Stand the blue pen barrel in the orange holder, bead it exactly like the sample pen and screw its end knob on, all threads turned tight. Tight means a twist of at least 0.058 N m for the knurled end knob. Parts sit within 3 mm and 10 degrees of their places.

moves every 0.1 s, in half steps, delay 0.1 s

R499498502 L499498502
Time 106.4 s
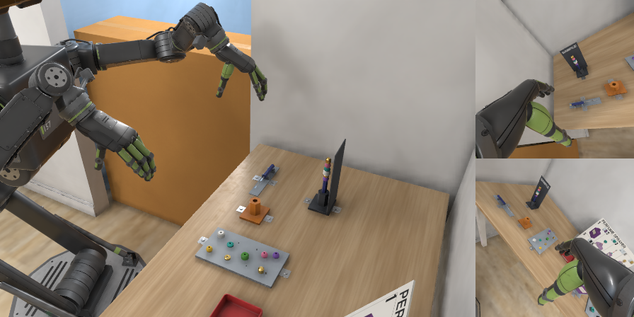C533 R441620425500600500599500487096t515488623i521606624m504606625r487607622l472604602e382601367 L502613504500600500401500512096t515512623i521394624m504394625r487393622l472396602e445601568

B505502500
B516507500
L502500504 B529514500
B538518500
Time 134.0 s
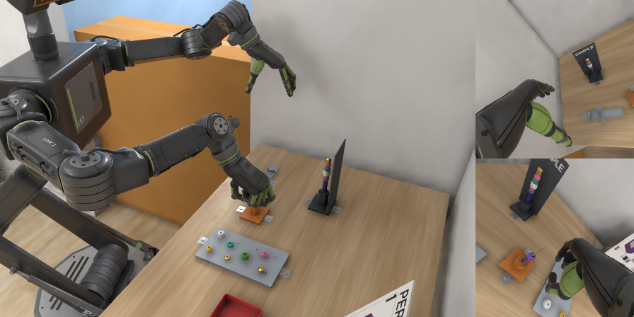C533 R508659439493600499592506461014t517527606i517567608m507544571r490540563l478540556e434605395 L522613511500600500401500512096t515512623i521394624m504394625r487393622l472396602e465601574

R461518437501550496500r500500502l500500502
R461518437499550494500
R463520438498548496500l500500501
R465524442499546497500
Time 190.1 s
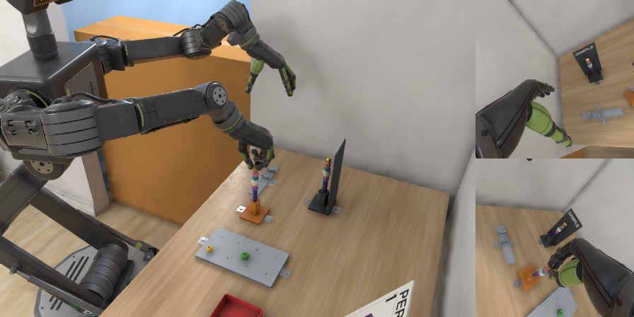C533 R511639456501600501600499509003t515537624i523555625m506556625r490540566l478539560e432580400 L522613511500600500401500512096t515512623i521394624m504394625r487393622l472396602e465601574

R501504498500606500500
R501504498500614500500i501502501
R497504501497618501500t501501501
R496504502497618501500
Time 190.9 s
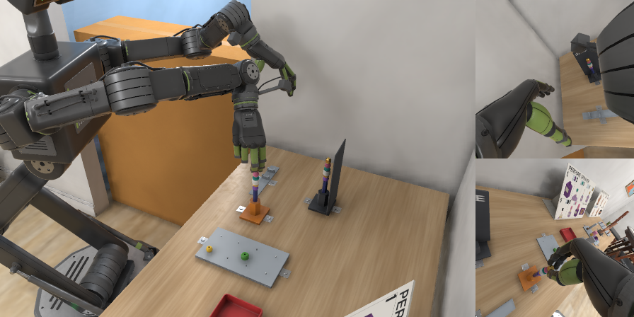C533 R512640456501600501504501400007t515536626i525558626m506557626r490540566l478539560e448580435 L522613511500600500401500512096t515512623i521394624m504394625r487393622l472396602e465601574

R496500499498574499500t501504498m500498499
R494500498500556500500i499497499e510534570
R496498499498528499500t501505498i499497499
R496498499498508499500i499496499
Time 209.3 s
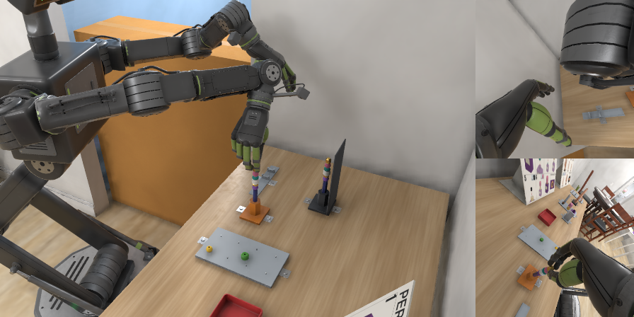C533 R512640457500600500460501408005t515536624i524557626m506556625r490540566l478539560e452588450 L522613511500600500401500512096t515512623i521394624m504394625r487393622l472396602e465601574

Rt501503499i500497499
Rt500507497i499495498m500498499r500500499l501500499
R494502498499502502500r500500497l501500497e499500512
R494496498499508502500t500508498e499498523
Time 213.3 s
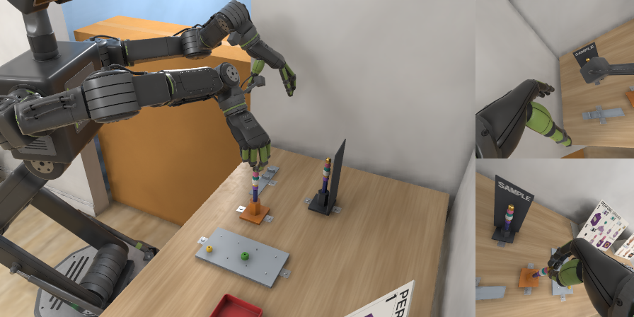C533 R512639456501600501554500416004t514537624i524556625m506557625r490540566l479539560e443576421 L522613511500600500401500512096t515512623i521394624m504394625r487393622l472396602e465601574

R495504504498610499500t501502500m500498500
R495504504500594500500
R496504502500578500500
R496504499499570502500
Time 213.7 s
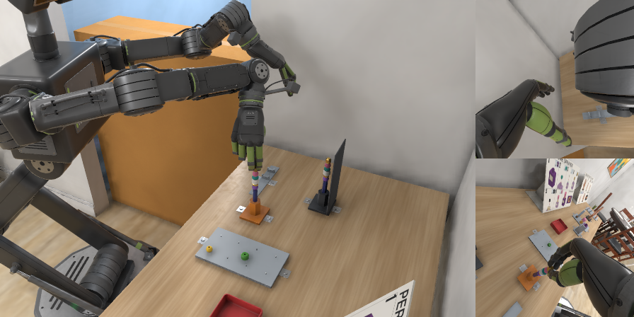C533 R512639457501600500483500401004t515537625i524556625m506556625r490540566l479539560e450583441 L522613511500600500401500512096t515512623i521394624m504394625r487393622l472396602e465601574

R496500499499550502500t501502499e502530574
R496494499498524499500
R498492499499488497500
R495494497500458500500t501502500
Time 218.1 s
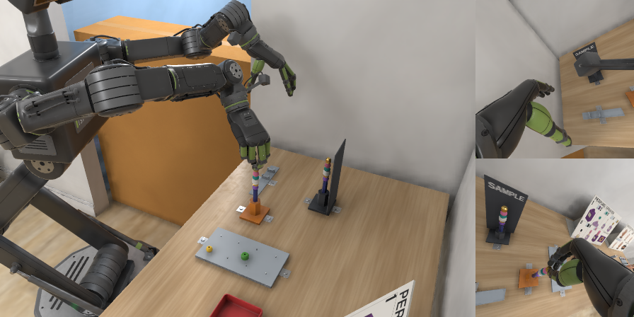C533 R512638456500600500564500423003t516538624i524556626m506555625r490540566l479539560e444575425 L522613511500600500401500512096t515512623i521394624m504394625r487393622l472396602e465601574

R496498499502388501500
R498500499502392501500
R498502499500400500500
R498500499500410500500
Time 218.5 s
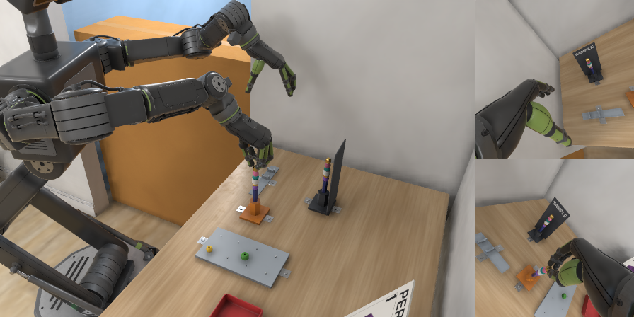C533 R512638456500600500600500494003t516538624i524556626m506555625r490540566l479539560e435577405 L522613511500600500401500512096t515512623i521394624m504394625r487393622l472396602e465601574

R498502499500418500500
R498502499503438499500
R498500499503470499500
hold
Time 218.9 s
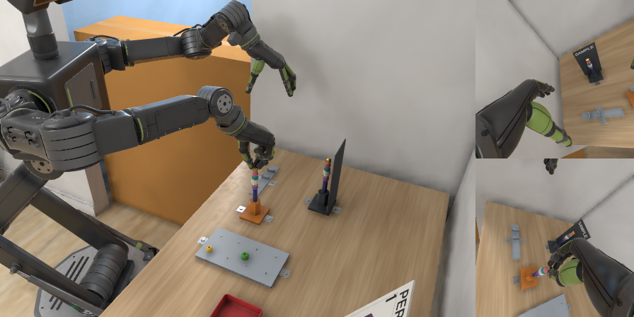C533 R512638456501600500590499545003t516538624i524556626m506555625r490540566l479539560e432585397 L522613511500600500401500512096t515512623i521394624m504394625r487393622l472396602e465601574

hold
hold
hold
R499500502
R498502503
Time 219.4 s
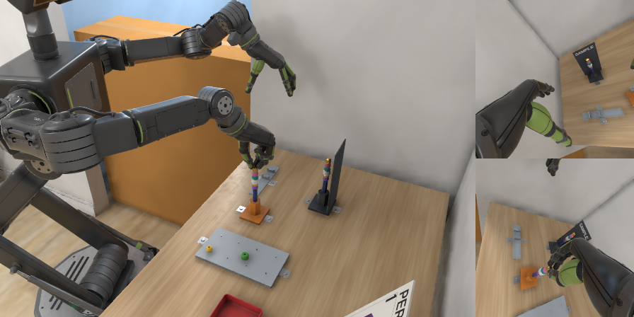C533 R512638456501600501589499545003t516538624i524556626m506555625r490540566l479539560e432586396 L522613511500600500401500512096t515512623i521394624m504394625r487393622l472396602e465601574

hold
hold
Rt499500500
hold
R499500502500498500500i500499499
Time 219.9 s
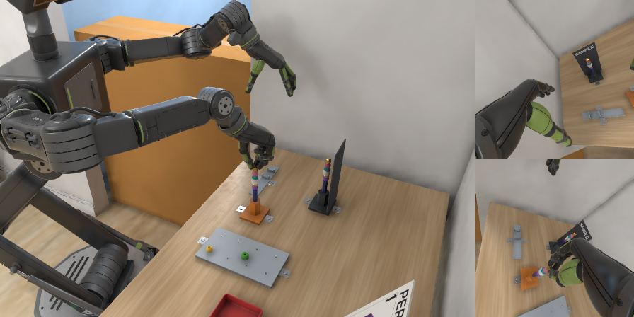C533 R512638456501600501589499545003t515538624i524556626m506555625r490540566l479539560e432586396 L522613511500600500401500512096t515512623i521394624m504394625r487393622l472396602e465601574

R499502502499496502500m500501500
R498506499
R498506499500528500500
R498506499500562500500
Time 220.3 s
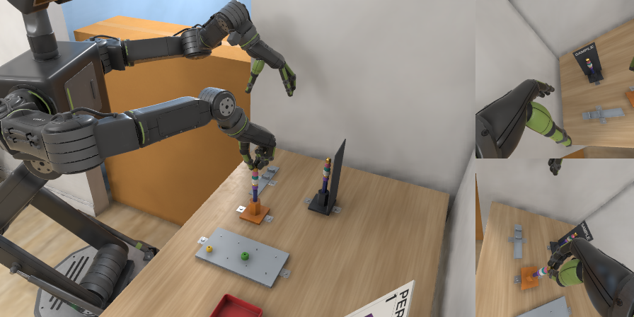C533 R512639456500600500590500544003t515538624i524556625m506556625r490540566l479539560e432586397 L522613511500600500401500512096t515512623i521394624m504394625r487393622l472396602e465601574

R498504503500580500500
R499504502498592499500
R499504502498600499500i500500501
R499504502500608500500t501500500m500499500
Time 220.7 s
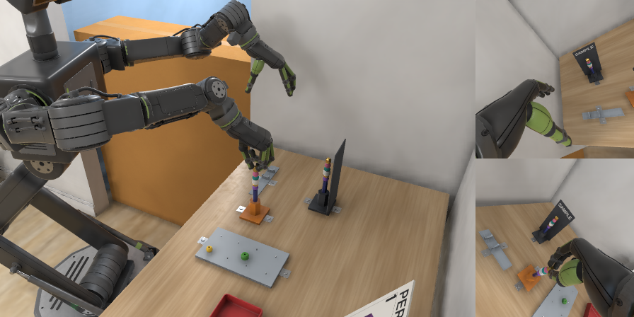C533 R512639456500600500599500485003t514538624i524555625m506557625r490540566l479539560e434580403 L522613511500600500401500512096t515512623i521394624m504394625r487393622l472396602e465601574

R499504502500614500500
R499504502498616499500t502500500
R498504503497616501500
R495506504497616501500
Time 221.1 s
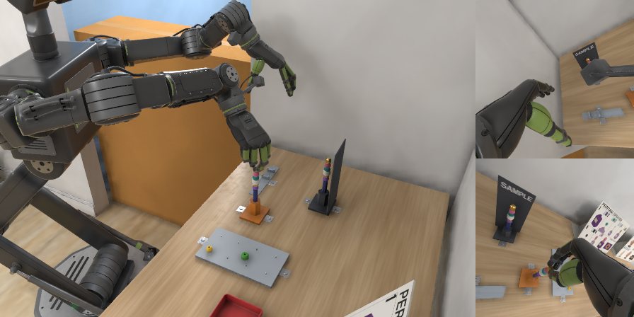C533 R512639456501600500556500417004t514537624i524555626m506556625r490540566l479539560e443577421 L522613511500600500401500512096t515512623i521394624m504394625r487393622l472396602e465601574

R495506504498612499500t502501500
R496506502498596499500i499501500
R496504502500578500500t502502500
R496506499500570500500t502502500e511542583
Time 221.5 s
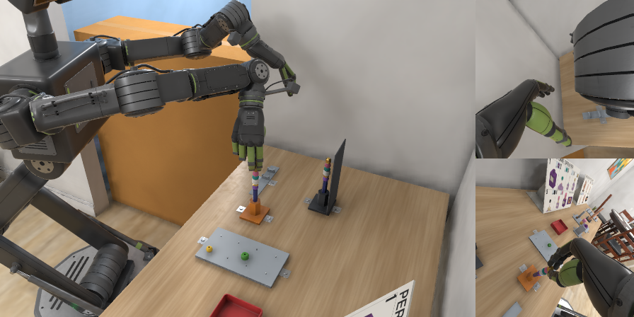C533 R512639457500600499484499401005t515536625i524556626m506556625r490540566l479539560e451584442 L522613511500600500401500512096t515512623i521394624m504394625r487393622l472396602e465601574

R494502498500552500500t502503500e503526573
R497494501501528498500
R498492499501492498500i500498499
R495496497500460500500
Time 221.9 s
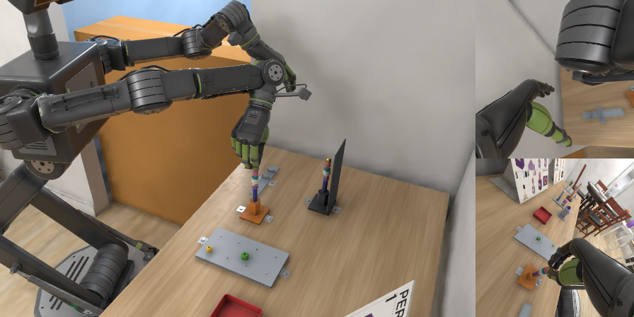C533 R512639457500600500456500410005t516537625i523558626m506556626r490540566l479539560e452589455 L522613512500600500401500512096t515512623i521394624m504394625r487393622l472396602e465601574

R495494497499444502500t501503499m500499499e493468437
R497494498500434500500t500503499i500498499
R499496497500416500500
R498496496500398500500
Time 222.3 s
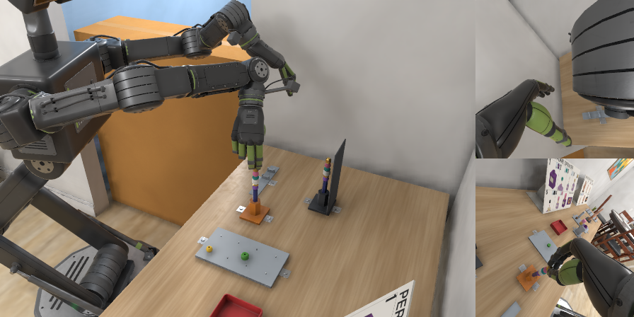C533 R512639457500600499499499400001t517539624i523556625m506555625r490540566l479539560e450582442 L522613511500600500401500512096t515512623i521394624m504394625r487393622l472396602e465601574

R498496496502388501500t499501499i500499500
R498496496502386501500t499500500i500500501m500501501
R497498498501388503500t499498500
R498498499499388502500
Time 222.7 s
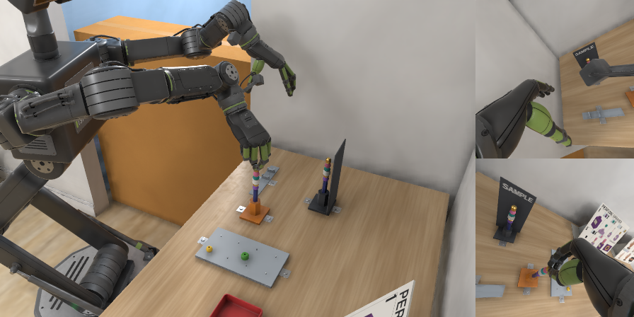C533 R512638456500600500573500432001t516540624i524555625m506556625r490540566l479539560e443574422 L522613511500600500401500512096t515512623i521394624m504394625r487393622l472396602e465601575

R497498501500392500500
R496500499502396501500
R497500498502406501500
R499502497503416499500
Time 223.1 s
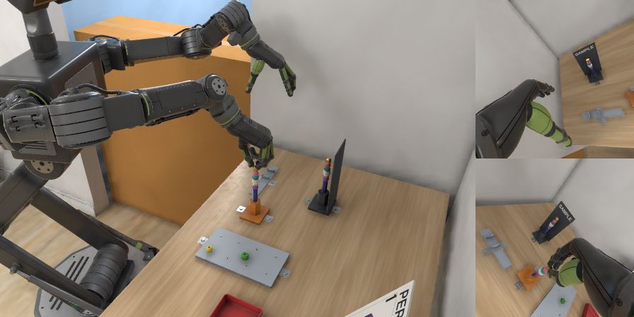C533 R512638456500600499600500504003t516538624i524555626m506556626r490540566l479539560e434578403 L522613511500600500401500512096t515512623i521394624m504394625r487393622l472396602e465601574

R500504500503426499500
R500506500500452500500
R497508501500486500500
R497506501502530501500e502484508
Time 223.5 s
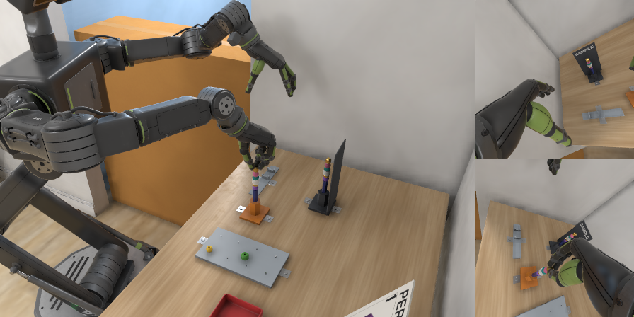C533 R512639456501600500589499546003t516538624i524555626m506556626r490540566l479539560e432586397 L522613511500600500401500512096t515512623i521394624m504394625r487393622l472396602e465601574

R497506501500564500500
R499506502499582502500t499500500e517468536
R499504502499594502500i500501499
R500506500500602500500m500499499
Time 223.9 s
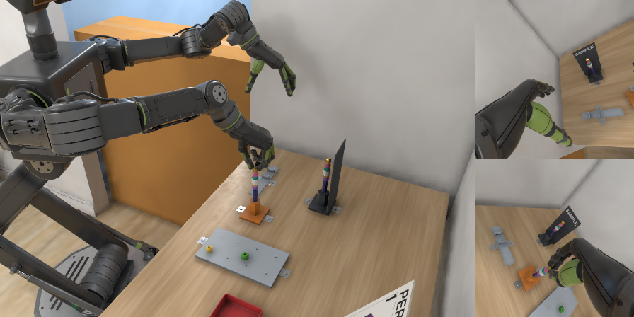C533 R512639456500600500600500502003t514537624i524555626m506557626r490540566l479539560e433581400 L522613511500600500401500512096t515512623i521394624m504394625r487393622l472396602e465601574

R500504500498610499500
R500504500498616499500
R498504503498618499500t501501501
R496504502498616499500
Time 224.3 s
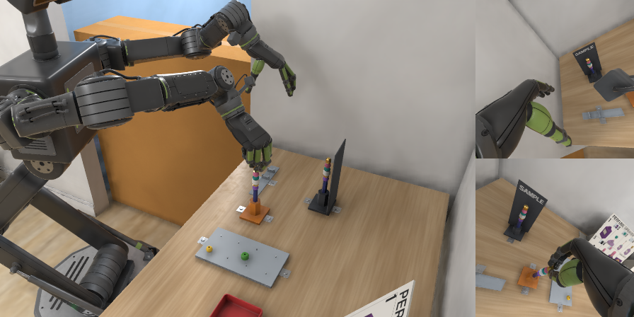C533 R512639456500600501571500430004t514537624i524556625m506556625r490540566l479539560e441576416 L522613511500600500401500512096t515512623i521394624m504394625r487393622l472396602e465601574

R496504502498616499500i500499501m500498500
R496504502498612499500t502502500
R495504504498594499500
R494504501498578499500t502503499i500499500
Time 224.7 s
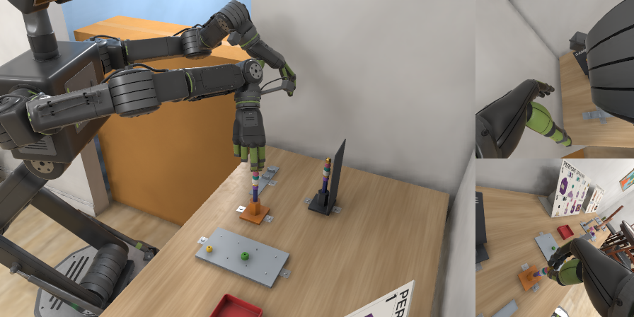C533 R512639457501600500498500400005t514536626i524556626m506556625r490540566l479539560e449582437 L522613511500600500401500512096t515512623i521394624m504394625r487393622l472396602e465601574

R494506498499570502500
R494502498499552502500t502504498e504528576
R496494499498528499500i500498499
R498488499498494496500t502505498
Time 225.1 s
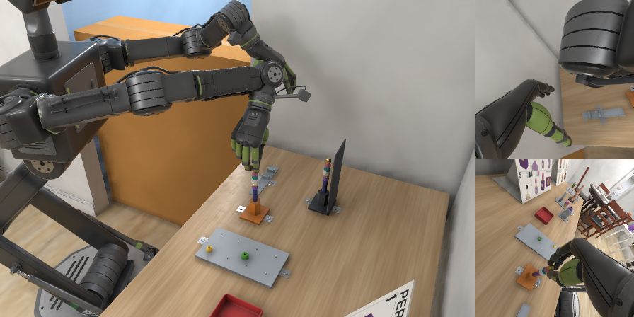C533 R512640457499600500457499410006t515535625i524558626m506556625r490540566l479539560e452589453 L522613511500600500401500512096t515512623i521394624m504394625r487393622l472396602e465601574

R494492498500460500500t501505498
R495494497500444500500t501506498e493468437
R497494498500434500500t500506498i498496498
R499494497500416500500
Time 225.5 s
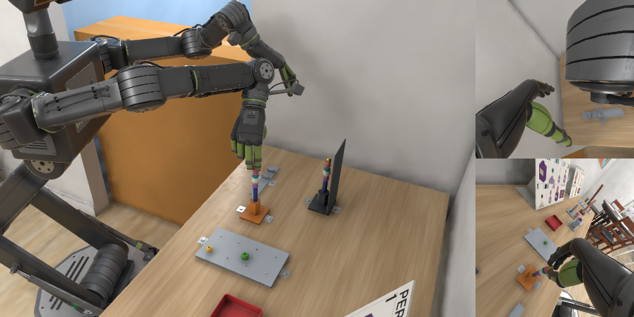C533 R512639457500600499484499401006t516536624i525558626m506556625r490540566l479539560e451583446 L522613511500600500401500512096t515512623i521394624m504394625r487393622l472396602e465601575

R498494496499398502500t499507498i498495498e475468405
R498494496501388503500
R498496496502386501500i499494498
R497496498502388501500
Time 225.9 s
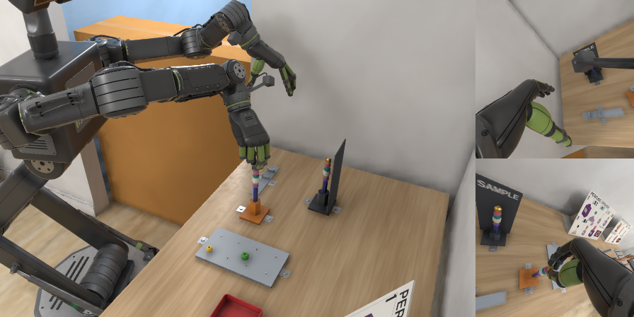C533 R512638456500600500557500418005t515537624i524558626m506556626r490540566l479539560e445576427 L522613511500600500401500512096t515512623i521394624m504394625r487393622l472396602e465601575

R496498499500388500500t500507499
R497498501500390500500i499494499
R498500499502394501500t500502500i500499500m500500499
R498502499502404501500t500497501i500502501m500501500
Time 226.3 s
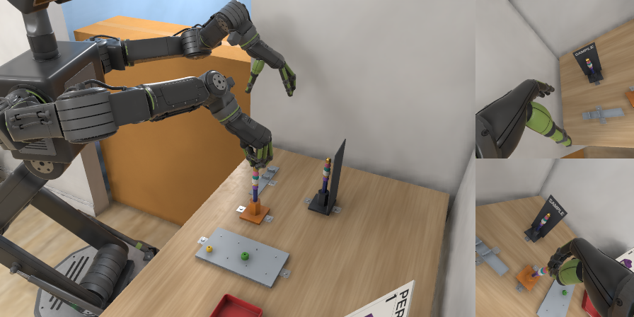C533 R512638456500600499599500487000t515542623i523553624m506555625r490540566l479539560e436578406 L522613511500600500401500512096t515512623i521394624m504394625r487393622l472396602e465601574

R498502499502414501500t500496501i500503501
R498504499500426500500
R498508499501454498500
R497510501502490501500i501501500
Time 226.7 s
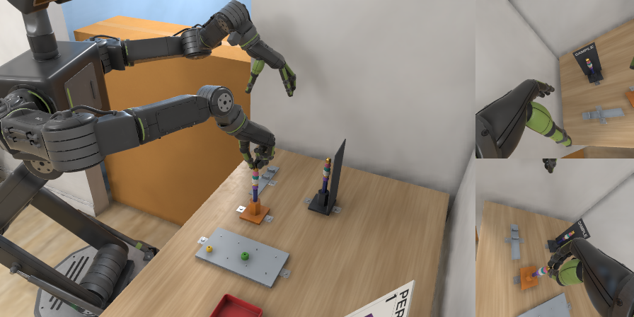C533 R512638456501600499590500545002t515539624i523555625m506556625r490540566l479539560e432586397 L522613511500600500401500512096t515512623i521394624m504394625r487393622l472396602e465601574

R497506501502534501500
R497506501499566502500
R499506502499586502500t500499500
R501506503500596500500
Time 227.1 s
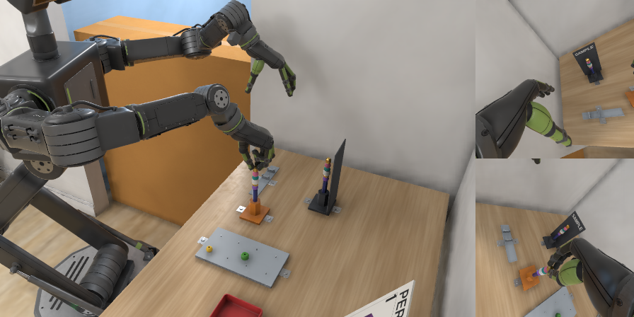C533 R512639456500600500598500517003t515538625i524556625m506556625r490540566l479539560e432584398 L522613511500600500401500512096t515512623i521394624m504394625r487393622l472396602e465601574

R499506502500604500500
R500504500498610499500
R500504500497614501500
R499504502498618499500t502502499
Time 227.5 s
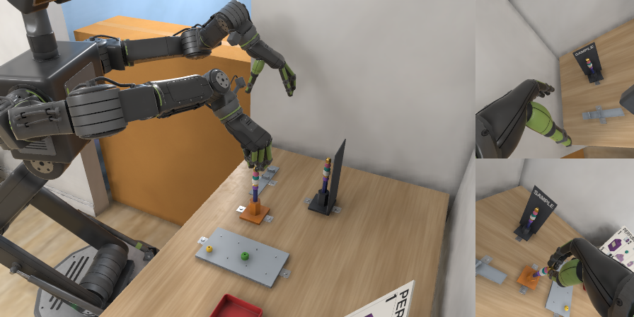C533 R512639456500600501583500445005t514536625i524556625m506556625r490540566l479539560e439578411 L522613511500600500401500512096t515512623i521394624m504394625r487393622l472396602e465601574

R496504502498618499500
R496504502497618501500
R493504503497610501500i499500501
R493504503498592499500t502503500
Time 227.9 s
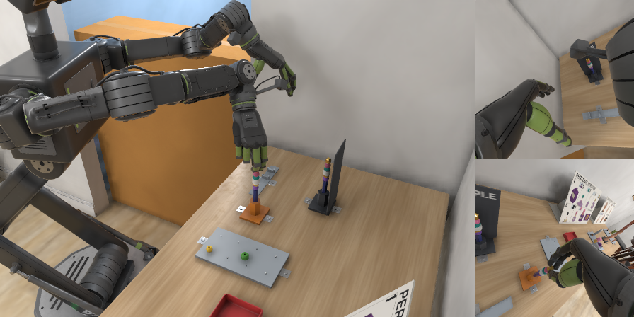C533 R512640457500600500513500401005t515536624i524557625m506556625r490540566l479539560e448581432 L522613511500600500401500512096t515512623i521394624m504394625r487393622l472396602e465601574

R494504501498576499500i499499500
R496504499498568499500e510534587
R496502499498544499500t501504500
Ri499496498
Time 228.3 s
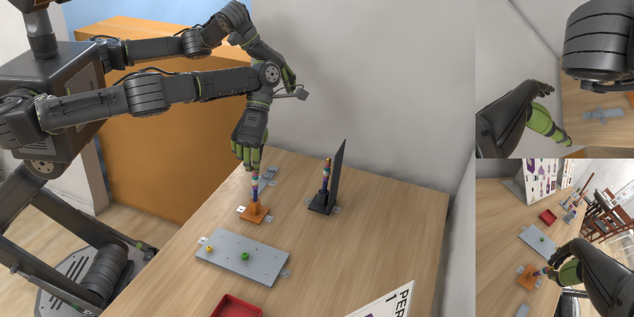C533 R512641457500600500461500408007t515536625i524558626m506557625r490540566l479539560e452588450 L522613511500600500401500512096t515512623i521394624m504394625r487393622l472396602e465601574

Rt501505499m500499500
R497498498500502500500i499495498
Rt501505498m500498500
Rt501506498i499494499
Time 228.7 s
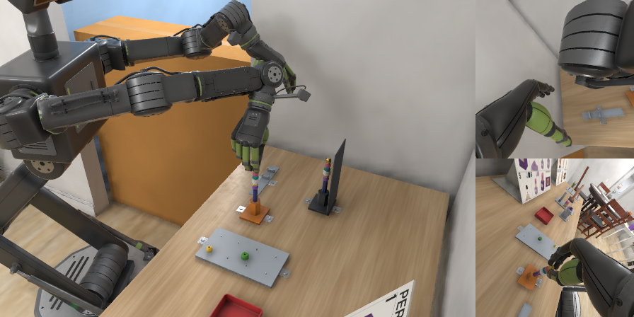C533 R512640457500600500458500409006t515536625i524558626m506557626r490540566l479539560e452589453 L522613511500600500401500512096t515512623i521394624m504394625r487393622l472396602e465601574

hold
Rt500506498i499494498
R494498498i499493497
R495498497t500507498
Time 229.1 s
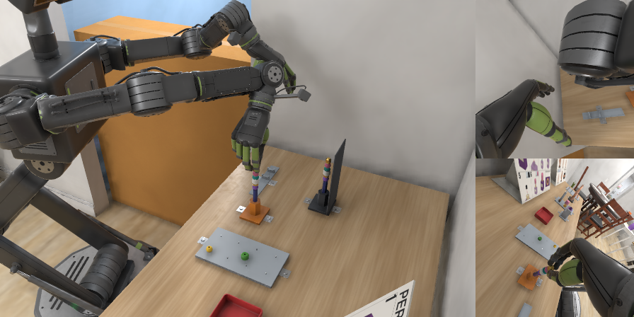C533 R512640457500600499458499409006t515536625i524557626m506556626r490540566l479539560e452589453 L522613511500600500401500512096t515512623i521394624m504394625r487393622l472396602e465601574

Rm499499499
Rt501508498i498494498
hold
Rt502509497
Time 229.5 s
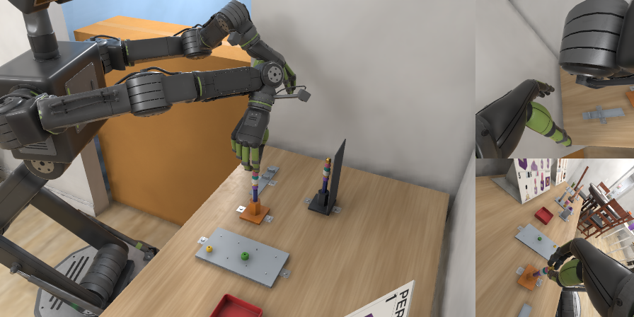C533 R512640457500600499458499409005t514536625i524557626m505556625r490540566l479539560e452589452 L522613511500600500401500512096t515512623i521394624m504394625r487393622l472396602e465601574

Ri498493498
Rt502509497
R494494498500502500500m501498499e500496510
R494488498500508500500t502509497i499492497e500496524
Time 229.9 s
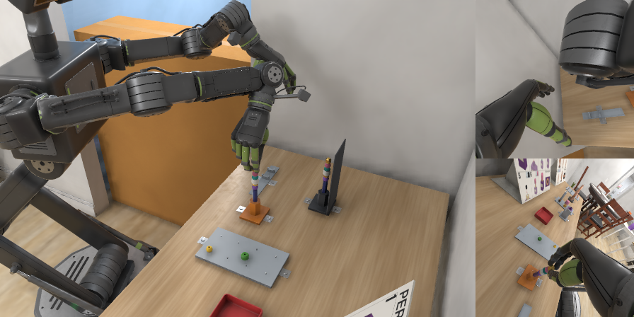C533 R512640457500600499457499410005t514536624i523557626m505556625r490540566l479539560e452589452 L522613511500600500401500512096t515512623i521394624m504394625r487393622l472396602e465601574

R497486498500496500500
R497492498500466500500t502510498e496472463
R497496498500446500500t502510497i498492497e494470435
R497494498500436500500t502511497
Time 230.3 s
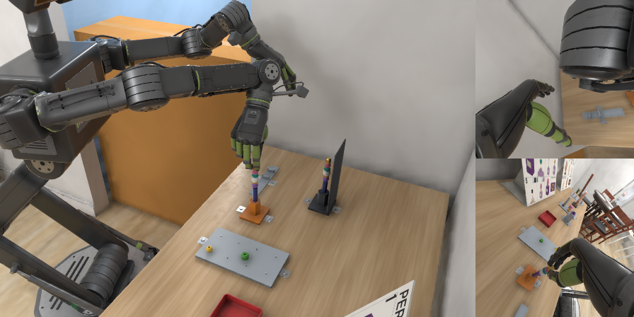C533 R512639457500600499470499404005t515536625i524557626m506556625r490540566l479539560e451585451 L522613512500600500401500512096t515512623i521394624m504394625r487393622l472396602e465601574

R498494496500418500500t502511497
R498494496502400501500
R498494496502390501500m500497499
R498496496500386500500t502512496i498491496
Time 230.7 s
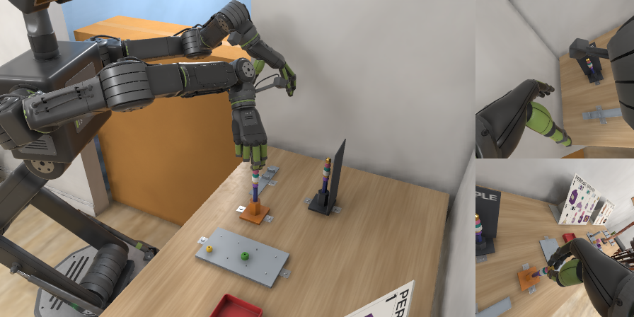C533 R512638456500600500534500406005t515536625i524557626m506556625r490540566l479539560e447576434 L522613511500600500401500512096t515512623i521394624m504394625r487393622l472396602e465601575

R497496498500386500500
R497498498501388503500
R498498499502392501500i498490496
R498498499502396501500t502512496
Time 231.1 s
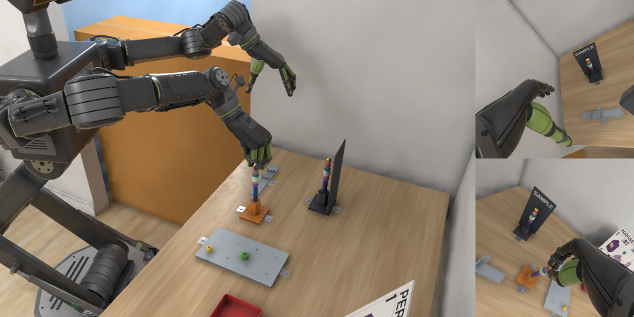C533 R512638456500600499593500463005t515537625i524557625m507556625r490540566l479539560e438574413 L522613511500600500401500512096t515512623i521394624m504394625r487393622l472396602e465601574

R497500501500404500500e470530441
R497500501501412498500t502513496
R498502499503420499500
R498506499502446501500
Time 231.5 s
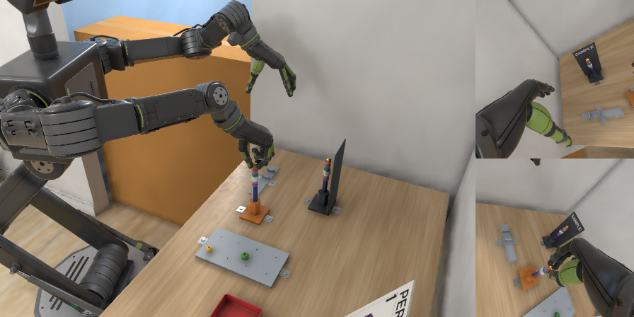C533 R511638456501600499595499532004t515537625i524557625m507556625r490540566l479539560e432580399 L522613511500600500401500512096t515512623i521394624m504394625r487393622l472396602e465601574

R498508499i497489496
R499506502500522500500
R499502502500558500500m500497498
R498498503500580500500t503514495
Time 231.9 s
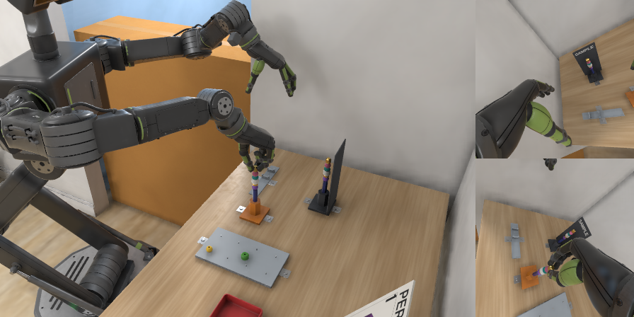C533 R512640456500600500594500535005t515537625i524557625m507556625r490540566l479539560e432584397 L522613511500600500401500512096t515512623i521394624m504394625r487393622l472396602e465601574

R499496502500592500500
R499496502498598499500i497488496
R499496502498606499500m499496499
R501496503498612499500
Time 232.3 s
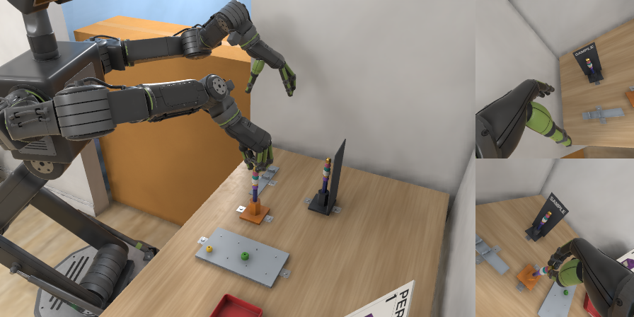C533 R512640456500600500595500468005t515537624i523557626m507557625r490540566l479539560e436576406 L522613511500600500401500512096t515512623i521394624m504394625r487393622l472396602e465601574

R499498502498616499500
R496498502498616499500t503515495
R496498502498616499500t504515495i498488495
R495500504500612500500
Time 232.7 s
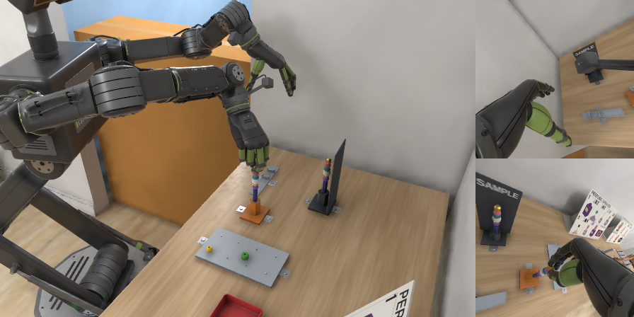C533 R512640456501600500539500408005t514537625i523557626m506556625r490540566l479539560e445576426 L522613511500600500401500512096t515512623i521394624m504394625r487393622l472396602e465601574

R495500504500596500500
R496500502500580500500t504516495i498488495e523558576
R496500499500572500500m501496498e515550581
R494496498500552500500e506526572
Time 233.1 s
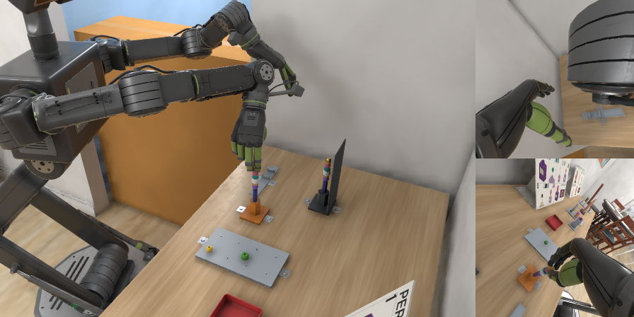C533 R512640457500600499471500404004t514537625i524556626m506556625r490540566l479539560e451585445 L522613511500600500401500512096t515512623i521394624m504394625r487393622l472396602e465601574

R497488501500526500500e497508554
R497486498500490500500m500496498e497484501
R495492497500458500500t505517494e495468451
R495496497500440500500e492466431
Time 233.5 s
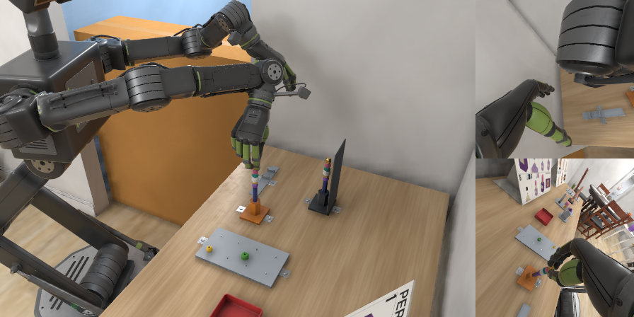C533 R512639457500600499463499407004t514537625i524556626m507556625r490540566l479539560e451587453 L522613512500600500401500512096t515512623i521394624m504394625r487393622l472396602e465601575

R497496498500430500500
R499494497500412500500m499496498
R499494497502396501500
R498494496501388503500t504517494
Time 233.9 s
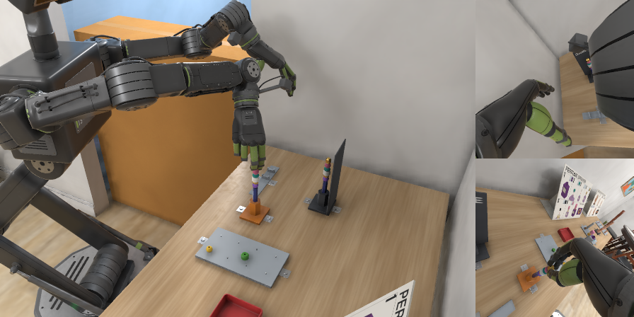C533 R512638456500600499521499402004t516537625i524556626m506556625r490540566l479539560e448578438 L522613511500600500401500512096t515512623i521394624m504394625r487393622l472396602e465601574

R498496496502388501500i497487494m500496498
R497496498502388501500t503518493
R497498498500388500500
R498498499500392500500
